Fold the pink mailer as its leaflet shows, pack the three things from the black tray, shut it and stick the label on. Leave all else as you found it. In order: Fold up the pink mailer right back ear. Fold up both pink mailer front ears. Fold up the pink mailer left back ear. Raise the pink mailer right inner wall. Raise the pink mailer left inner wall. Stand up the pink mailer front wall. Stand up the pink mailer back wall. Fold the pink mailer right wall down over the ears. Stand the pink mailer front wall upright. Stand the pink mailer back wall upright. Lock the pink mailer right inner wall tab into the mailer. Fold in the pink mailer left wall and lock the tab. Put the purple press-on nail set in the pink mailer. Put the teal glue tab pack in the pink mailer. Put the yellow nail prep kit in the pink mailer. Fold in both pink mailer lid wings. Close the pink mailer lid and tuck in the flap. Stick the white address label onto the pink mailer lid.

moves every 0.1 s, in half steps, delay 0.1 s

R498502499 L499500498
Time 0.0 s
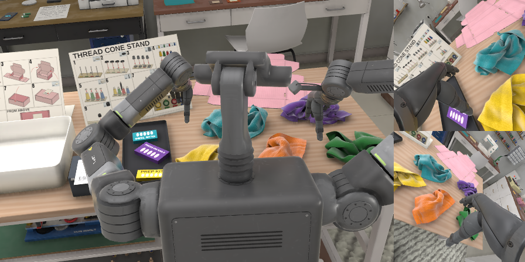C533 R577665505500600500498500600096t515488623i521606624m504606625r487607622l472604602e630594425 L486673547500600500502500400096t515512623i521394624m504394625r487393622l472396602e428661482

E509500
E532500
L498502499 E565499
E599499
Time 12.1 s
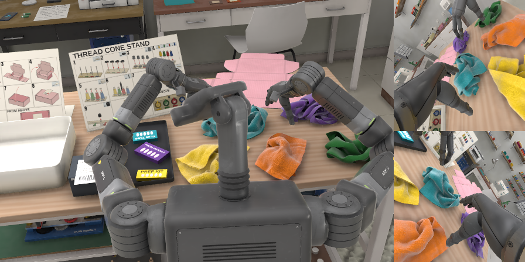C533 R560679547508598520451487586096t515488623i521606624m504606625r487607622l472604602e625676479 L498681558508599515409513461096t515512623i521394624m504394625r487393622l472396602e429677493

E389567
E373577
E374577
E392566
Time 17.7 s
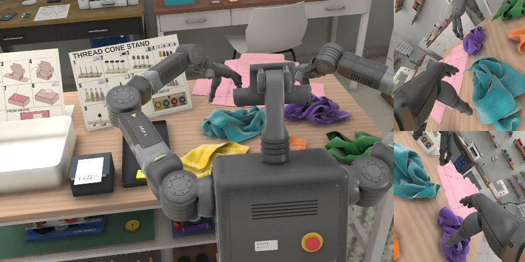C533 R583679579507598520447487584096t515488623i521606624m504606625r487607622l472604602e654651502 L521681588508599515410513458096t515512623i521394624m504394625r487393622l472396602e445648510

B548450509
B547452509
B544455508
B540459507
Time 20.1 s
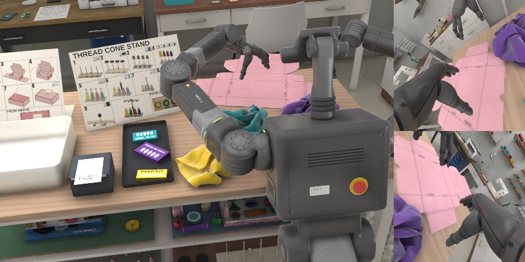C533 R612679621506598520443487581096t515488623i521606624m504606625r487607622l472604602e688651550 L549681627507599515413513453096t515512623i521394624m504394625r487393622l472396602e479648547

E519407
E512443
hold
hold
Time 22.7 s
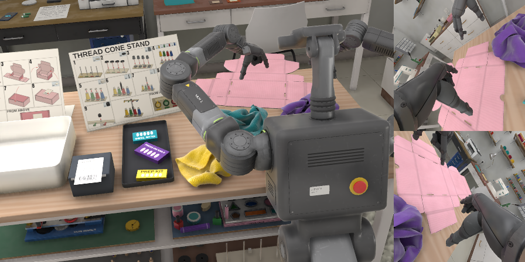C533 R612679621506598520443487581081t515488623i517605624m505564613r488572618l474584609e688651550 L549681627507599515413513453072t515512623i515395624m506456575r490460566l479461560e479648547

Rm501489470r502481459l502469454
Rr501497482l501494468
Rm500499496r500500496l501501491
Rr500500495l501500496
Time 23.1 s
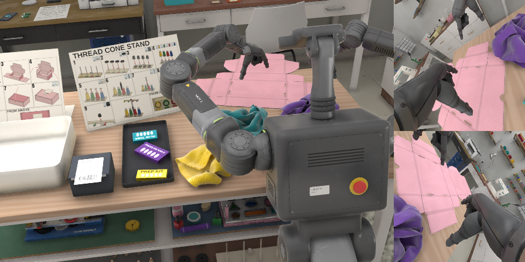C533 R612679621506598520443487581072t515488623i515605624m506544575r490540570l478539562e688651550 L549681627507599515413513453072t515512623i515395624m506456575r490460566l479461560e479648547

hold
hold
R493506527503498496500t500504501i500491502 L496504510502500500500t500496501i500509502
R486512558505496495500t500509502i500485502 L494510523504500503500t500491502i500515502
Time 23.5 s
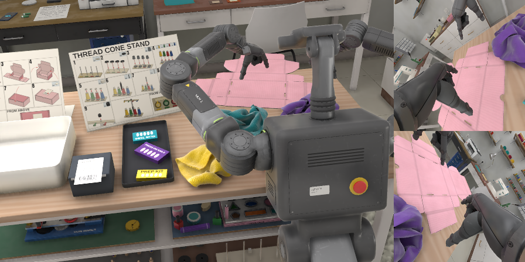C533 R612679621506598520443487581072t515488623i515605624m506544574r490540566l479539560e688651550 L549681627507599515413513453072t515512623i515395624m506456575r490460566l479461560e479648547

R479518588505496493500t500511501i500484497 L492514535506500503500t500489501i500516497
R477520598508496491500t500512500i500488493 L493516539508500503500t500488500i500512493
R477518602510494491500t500510496i500490485e433502547 L493514539510500504500t500490496i500510485
R479518602510494491500t500510491i501491486e427504546 L493514539510500504500t500490491i501509486
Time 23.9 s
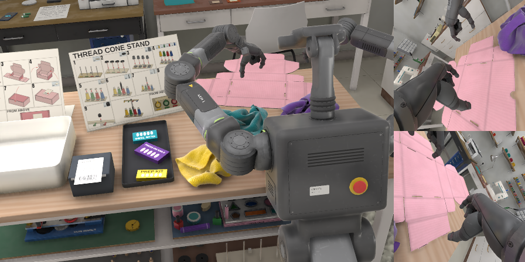C533 R608683639511596524440487579048t515501624i515585620m506544574r490540566l479539560e680652558 L547684634505598519412513454048t515499624i515415620m506456575r490460566l479461560e482650550

R479518602510494491500t500512483i500497492e421508545 L493514539508500503500t500488483i500503492
R479524598510494491500t501510488i500501500e417518545 L493520539508500503500t501490488i500499500
R484536584510494491500t500507501i501493497m500500499r500501499l500500499e427522536 L499534540508500503500t500493501i501507497m500500498r500499499l500500498
R489548565509496493500t499498502i500498498m501500500r500501500l500501500 L505544539t499502502i500502498m500500499r500499500l500500499
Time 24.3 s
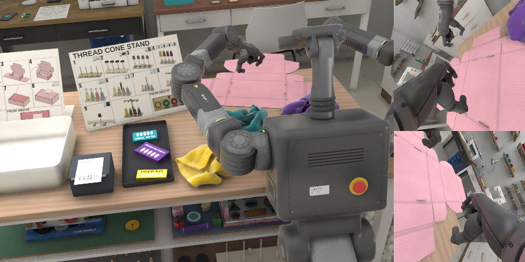C533 R605687659515594529436487576032t516515610i515580611m506544574r490540566l479539560e665654567 L546687643503597524412514455032t516485610i515420611m506456575r490460566l479461560e487653554

R498558538t499500499i500498500m501500500 L513554531t499500499i500502500
R503564517t500500493i500503500m500500501l500500501 L518558523502500500500t500500493i500497500m500500501r500500501
R506560501i500501499 L517556517i500499499
R505552497 L516550515e530524513
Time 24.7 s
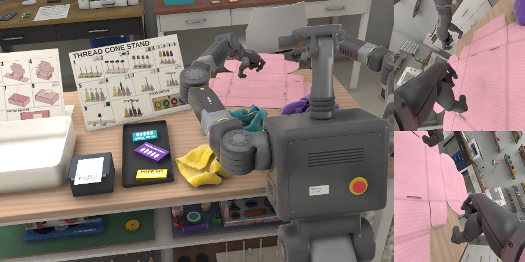C533 R604698667517593532435486575030t516516609i516577609m507544574r490541566l479539560e658660570 L549698649502597526412514455030t516484609i516423609m506456574r490459566l479461559e493659557

R503534496 L509532508
hold
hold
hold
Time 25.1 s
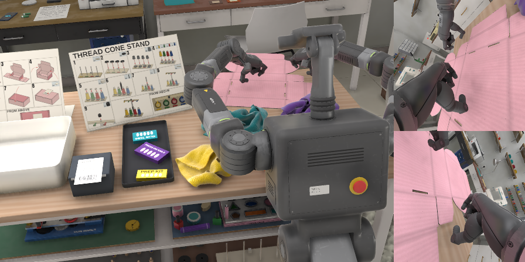C533 R605704667517593532435486575030t516516607i516578607m506544575r490541566l478539560e660663570 L550703652502597526412514455030t516484607i516422607m506456574r490460566l479461559e496662559

hold
R496520497 L500522498
R494538497 L498540498
R494546497 L499546496
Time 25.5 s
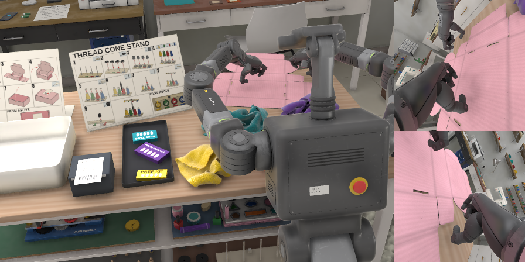C533 R604706666517593533435486574030t516516607i516578607m506544575r490541566l478539560e660664570 L550705651502597526412514455030t516484607i516422607m506456574r490460566l479461559e496663559

R498534498 L498534498
L501518496
R501510496
Lt501500500
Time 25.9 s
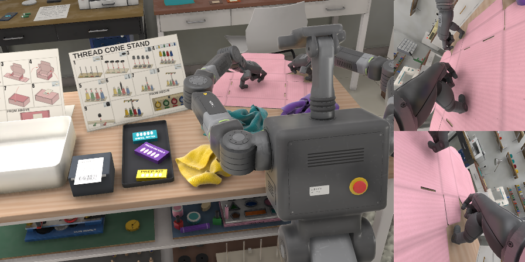C533 R604710666517593533435486574029t515517607i516578607m506544575r490541566l478539560e660667571 L550710651502596526412514455029t515484607i516422607m506456574r490460566l479461559e495666559

Rt502499500
hold
L500508498
R500504498t503499500
R496502499
R492502501e489492502 Lt502501500
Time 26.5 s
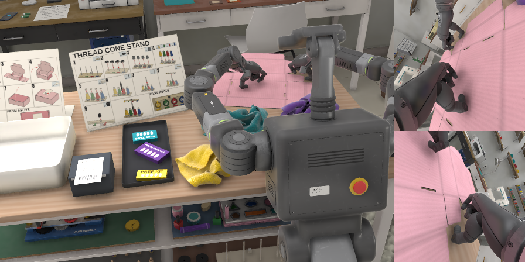C533 R604711666517593532435486574029t515517607i516578607m506544575r490541566l478539560e659667571 L550710651502597526412514455029t515483607i516422607m506456574r490460566l479461559e496666559

R486502500t503499500
R486502500t503499500
R486492500504500503500
R486474500507500505500
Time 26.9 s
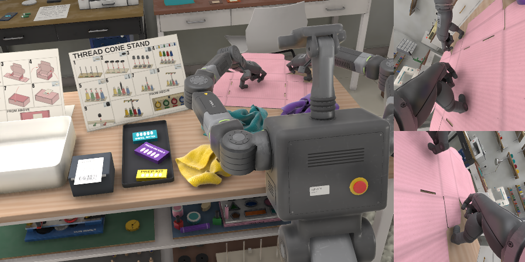C533 R602710667517593532435486575030t516516607i516578607m506544575r490541566l478539560e657666571 L550710651501597526412513455029t516484607i516422607m506456574r490460566l479461559e496666559

R480454501509500508500
R469440501
R459442501
R451446504t503501499
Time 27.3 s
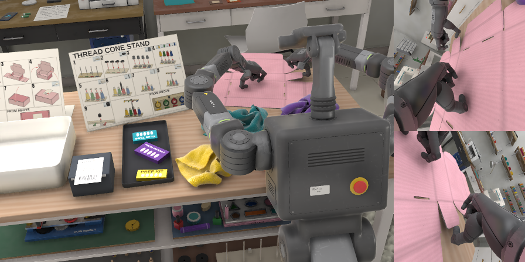C533 R600703668514592536435481574031t516515607i516578607m506544575r490541566l478539560e657664571 L550710651501597526412513455030t516484607i516422607m506456574r490460566l479461559e495666559

R452456506503504505500t499501500
R450466508506508511500
R450480510506516515500t498500500e454488508
R447494513501522516500e442492508 Lt502502500
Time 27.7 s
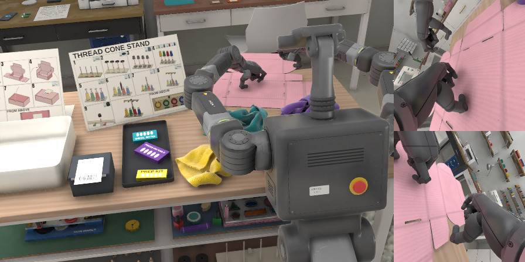C533 R590694669512592537438477575029t517516607i516578607m506544575r490541566l478539560e650660573 L550710651502597526412514455029t516483607i516422607m506456574r490460566l479461559e495666559

R449512514495526517500
R453528512492530521500
R460540511493530519500
R462548510497526516500
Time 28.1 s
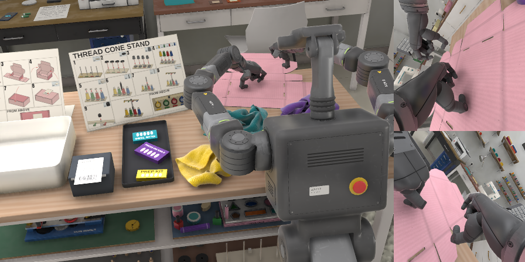C533 R580696672506594534454473585029t516516607i516578607m506544575r490541566l478539560e638661574 L550710651502597526412514455029t516484607i516422607m506456574r490460566l479461559e495666559

R466552506501520508500
R475554504502516502500
R486540502502510500500
R494522499
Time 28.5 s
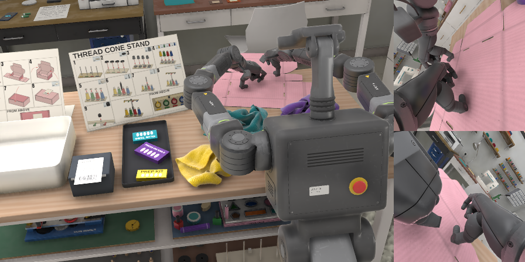C533 R573705674504595532470471591029t516516607i516578607m506544575r490541566l478539560e629666575 L550710651502597526412514455029t516484607i516422607m506456574r490460566l479461559e495666559

hold
R501502496500500500500
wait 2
Lt501502501
R503500496
R505502497
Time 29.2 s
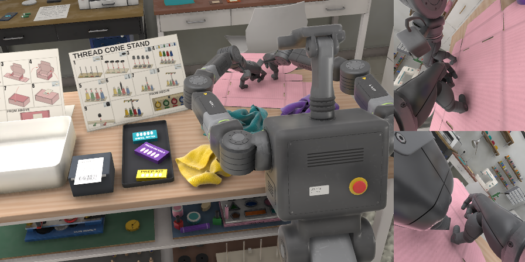C533 R572708674505595532472471591029t516516607i516578607m506544575r490541566l478539560e627667575 L550710651502597526412514455029t516484607i516422607m506456574r490460566l479461559e495666559

hold
hold
Lt502502500
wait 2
R513484494 L501510496
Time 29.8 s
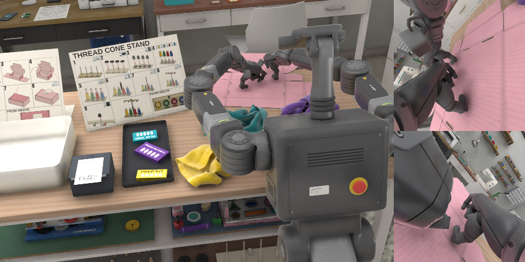C533 R572708674505595532472471591029t516516607i516578607m506544575r490541566l478539560e627667575 L550710651502597526412514455030t516484607i516422607m506456574r490460566l479461559e495666559

R528470491500498498500 L501512496
R549470488499490494500e551474499 L501514496
R564488484498478487500
R574502484497472481500
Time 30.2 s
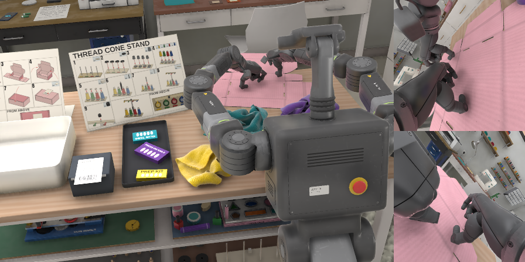C533 R577704673506595532469471591029t516516607i516578607m506544575r490541566l478539560e633664575 L550710651502596526412514455030t516484607i516422607m506456574r490460566l479461559e495666559

R574508482497470479500 Lt502501500
R572510482497470479500
R570512481497470481500 Lt502501500
R564518482497472483500
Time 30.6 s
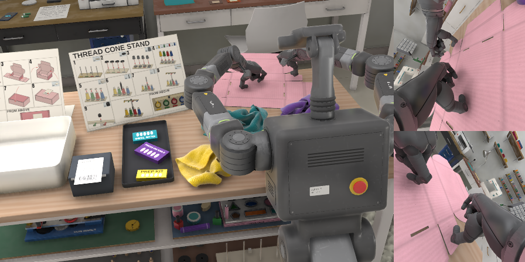C533 R592704670512594532448478583029t516516607i516578607m506544575r490541566l478539560e648664573 L550710651501597526412513455030t516484607i516422607m506456574r490460566l479461559e496666559

R555522485496476485500e538504490
R534528492498484489500
R513528496
R496522497
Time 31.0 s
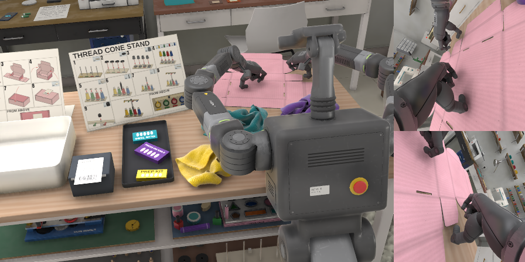C533 R602708668516593533435485574029t516516607i516578607m506544575r490541566l478539560e657665571 L550710651501597526412513455029t516484607i516422607m506456574r490460566l479461559e496666559

R490510500
R486504500
R486504500
hold
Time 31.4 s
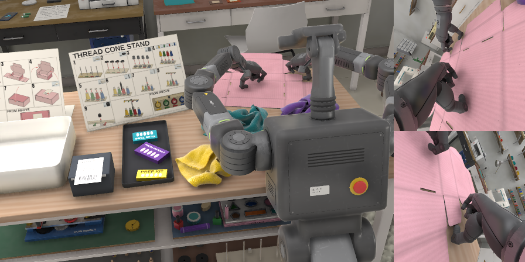C533 R602710668516593533433486573029t515516607i516578607m506544575r490541566l478539560e656666572 L550710651501597526412513455029t516484607i516422607m506456574r490460566l479461559e496666559

hold
R496504499
hold
Rt502500500 Lt503502500
R496500499
R494492499504500503500
R492484499505500505500t502501500
R492478497505500505500
